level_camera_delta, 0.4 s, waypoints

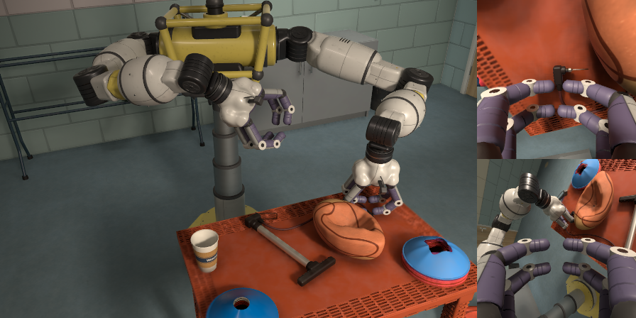R 112 575 1173, 73 65 23, -42 68 -61, 26, tips 29 -26 211, 29 26 211, -29 26 211, -29 -26 211. L 428 914 1194, 1 99 12, -100 0 6, 16, tips 29 25 208, 29 -17 206, -29 -15 205, -29 15 205. Camera 1639, -2 50 87, 100 4 0

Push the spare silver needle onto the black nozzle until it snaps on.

R500500500500500500501i500500500m500500500r500500500 L509445510500500500515t500503502i500489505m500488506r500512506
